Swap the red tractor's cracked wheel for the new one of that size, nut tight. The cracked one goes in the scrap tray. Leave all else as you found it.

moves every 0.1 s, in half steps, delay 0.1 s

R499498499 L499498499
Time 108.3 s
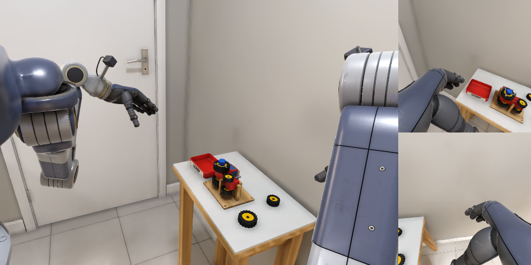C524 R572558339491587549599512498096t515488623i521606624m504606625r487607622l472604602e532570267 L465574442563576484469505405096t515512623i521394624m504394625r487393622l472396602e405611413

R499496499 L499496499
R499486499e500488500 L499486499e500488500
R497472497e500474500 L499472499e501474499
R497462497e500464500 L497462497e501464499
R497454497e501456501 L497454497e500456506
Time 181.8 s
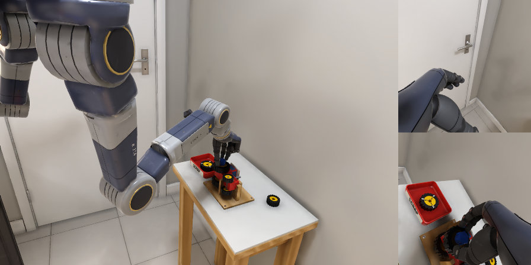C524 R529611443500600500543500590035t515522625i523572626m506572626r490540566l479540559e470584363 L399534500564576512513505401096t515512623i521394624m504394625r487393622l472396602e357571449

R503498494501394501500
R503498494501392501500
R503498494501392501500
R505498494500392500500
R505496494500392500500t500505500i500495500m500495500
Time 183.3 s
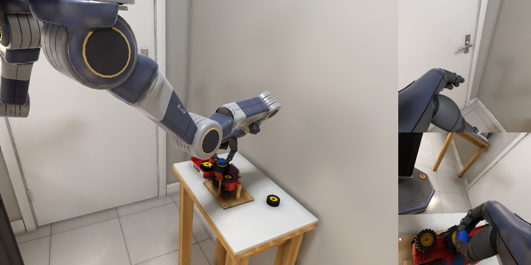C524 R530611442500600500404500526014t516533624i523559624m506564625r490540564l479539557e505561385 L399534500564576512513505401096t515512623i521394624m504394625r487393622l472396602e357571449

R497498497500602500500m500489496r500500497
R496500499500604500500t501517494r500500497l500500498
R497500500500604500500i499494498r500500497l500500498
R499500501500606500500
R499500501501606501500t500517494r500501497l500501498
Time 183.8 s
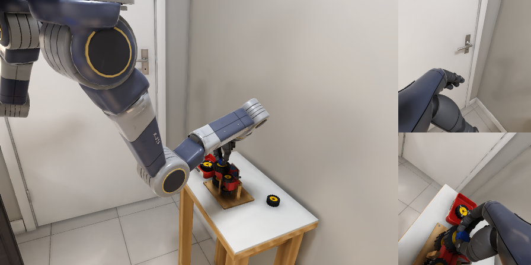C524 R529611442500600500467500595013t516533624i523559624m506563625r490540560l479540554e488578372 L399534500564576512513505401096t515512623i521394624m504394625r487393622l472396602e357571449

R499500501501604501500
R499500501500602500500
R501500501500600500500r500501499l500501499e449508491
R501500501500600500500e448500518
R501500501500600500500
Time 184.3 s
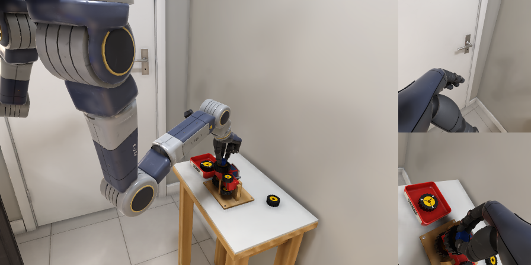C524 R529611443499600501561500579013t515533624i524559624m506564625r490541557l478541552e471584362 L399534500564576512513505401096t515512623i521394624m504394625r487393622l472396602e357571449

R503500500500602500500i499495498r499501499l500501499
R504500498499604501500
R504500498497606500500e489470580
R506500497497606500500
R504500496500606500500
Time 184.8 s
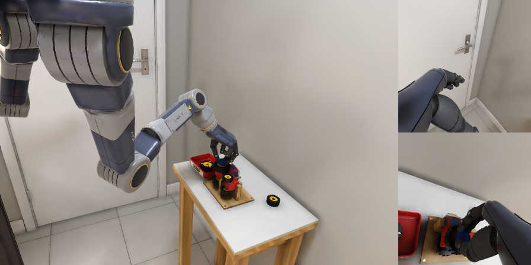C524 R530611444499600501600501493013t516533624i524559624m506563625r490542556l478542551e465580376 L399534500564576512513505401096t515512623i521394624m504394625r487393622l472396602e357571449

R505500494500602500500t500514495i499496499m500491497r500501500
R504498496500572500500t500506499i500498500m500496499
R501498496500532500500t500499500i500501500m500501500r500499500
R501498496500504500500t500499500i500502500m500502500r500499500
R500500497500490500500t500498500i500504500m500503500
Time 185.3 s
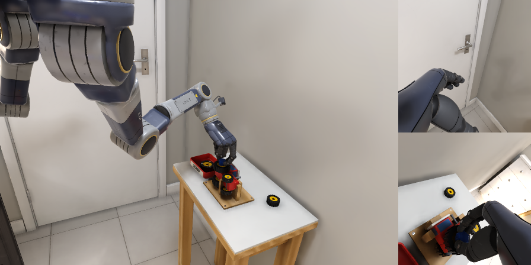C524 R530611444500600501576501435016t515531624i524559624m506564626r490542556l478542551e468568394 L399534500564576512513505401096t515512623i521394624m504394625r487393622l472396602e357571449

R499500499500458500500t500498500i500505500m500504500
R499500499500420500500t500492500i500509501m500506500r500500503l500498503
R497498497501402499500t499491500i500508501m500505500r500499503l500499503
R494498497501400499500t499491500i500506501r500499507l500499503
R496498499500400500500t499497500l501498504
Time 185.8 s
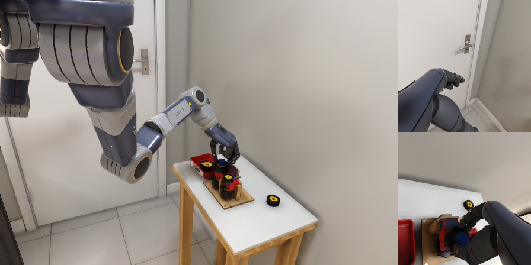C524 R530611443500600500600500490033t515522624i524569625m506571626r490541559l478541553e466577381 L399534500564576512513505401096t515512623i521394624m504394625r487393622l472396602e357571449

R497498497500400500500t500501500
R497498497503400500500t500502500i500501500r500500502l501499503
R498500496503402500500r500500502
R498498496503404500500r500500502l500500502
R498498496503406500500
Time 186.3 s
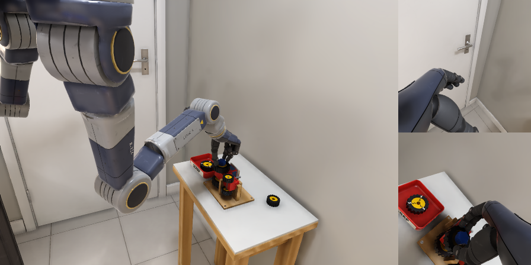C524 R529611443500600500566500575035t515522624i524572625m506572626r490540565l479539558e468584364 L399534500564576512513505401096t515512623i521394624m504394625r487393622l472396602e357571449

R500498494501404501500l500500502e530490530
R501498496501400501500
R501498496501400501500
R503498494500400500500t500501500i500499500m500499500
R503498494500400500500t500510500i500491500m500490500
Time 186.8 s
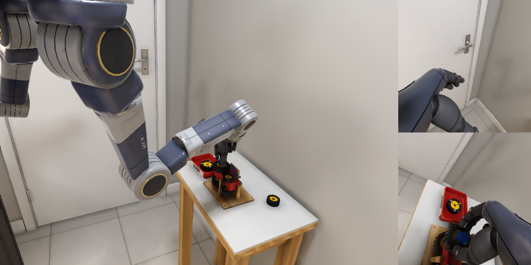C524 R529611442500600500478500598035t515522624i524572625m506572626r490540566l478539560e478580372 L399534500564576512513505401096t515512623i521394624m504394625r487393622l472396602e357571449

R503496494501400501500t500503500i500498500m500498500
R503496494501426501500t501510498i499495499m500495498r500500498l501500498
R503498497501468501500t500505500i500494500m500494500r500499500l501500500
R500498497t500503500i500495500m500495500r500500501
R500498497500500500500t499496500i500496500m500502500r500500501l500500501
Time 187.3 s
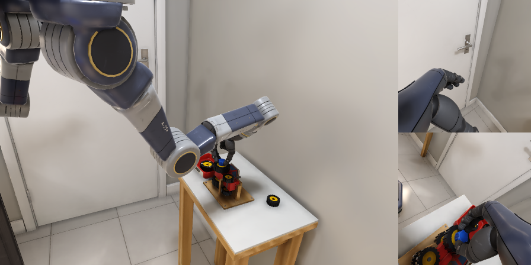C524 R529611442499600501425499566019t516531624i524564626m507564626r490540565l479539559e493571381 L399534500564576512513505401096t515512623i521394624m504394625r487393622l472396602e357571449

R500500497t500505498i500499499m500497498
R499500499500526500500t501512496i499495498m499493497r500500497l500500498
R499500501500568500500t502518495i499493498m499490497l501500497
R497500500500592500500t501512497i499495499m499492498r500500497e428542463
R496500499500596500500t501513496i499496498m500492497r500500497l501501497
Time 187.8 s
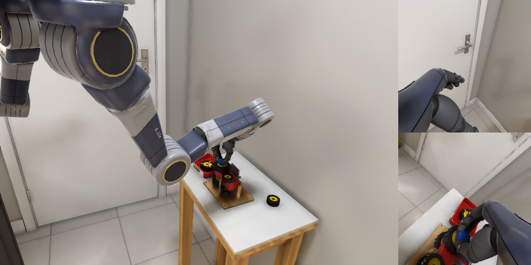C524 R529611442500600500451499587014t516533623i523560625m506563625r490540564l479539557e488575378 L399534500564576512513505401096t515512623i521394624m504394625r487393622l472396602e357571449

R499500499500596500500t501515495i499495498m500490496r500500497
R500500500500598500500t501516495i499494498r500500497l500500498
R501500501500598500500r500500497l500500498
R501500501500594500500t500516495l500500498
R500500500500594500500m500489496r500501497l500501498
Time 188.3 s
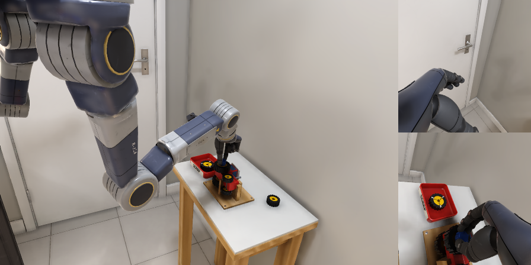C524 R529611443500600500540500591013t516534623i523560624m506563625r490540559l479540554e471583366 L399534500564576512513505401096t515512623i521394624m504394625r487393622l472396602e357571449

R501500501500596500500
R503500500500598500500
R503500500500598500500r500501499l500501499
R504500498500600500500e487478567
R504500498500600500500
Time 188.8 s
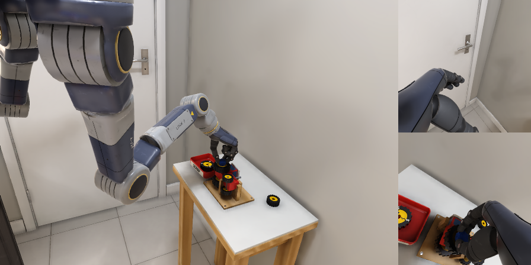C524 R529611444500600501597500523013t516533624i523559624m507563625r490541557l478541552e466582369 L399534500564576512513505401096t515512623i521394624m504394625r487393622l472396602e357571449

R506500497499598501500r499501499l500501499
R506500497499598501500
R505500494500598500500
R504500493500598500500
R503500494500588500500
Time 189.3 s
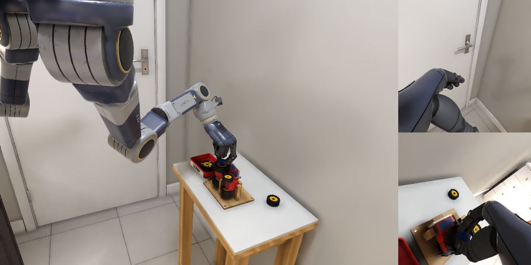C524 R530611444500600500576500434013t516533624i523559624m507563625r490542556l478542551e467570392 L399534500564576512513505401096t515512623i521394624m504394625r487393622l472396602e357571449

R503500494500572500500t500517494i500496499m499490496r500501500
R503500494501562501500
R501500493501560501500
R500500494500546500500t505518494i500499499m499489495
R498500496500522500500
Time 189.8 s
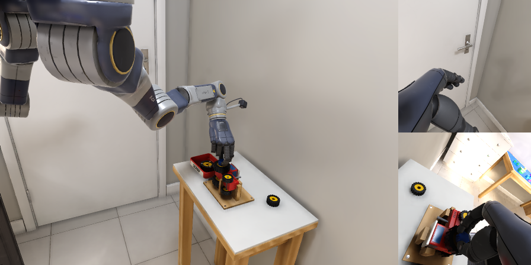C524 R531611443500600500520500402013t511532624i523557624m507564626r490543556l478542551e478554407 L399534500564576512513505401096t515512623i521394624m504394625r487393622l472396602e357571449

hold
Rt508518494m498487494
hold
R500500497501502501500t504509498m499493498
R500500497501504501500t499500500i500500501m501500500
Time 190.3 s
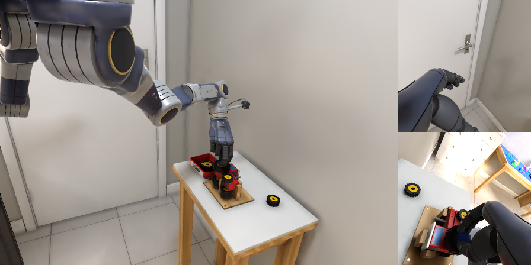C524 R531611443500600500515500401014t511532623i523557623m507565625r490543556l478542551e481551408 L399534500564576512513505401096t515512623i521394624m504394625r487393622l472396602e357571449

Rt500499500i500502500m501501500
R500500494500500500500t500498500i500503500m500502500
R500494494500498500500t501497500i500505500m500504500
R500480497t502492500i500510501m500507500r500499502l500499501
R500468497503494497500t503492500i500511501r500498504l500498503
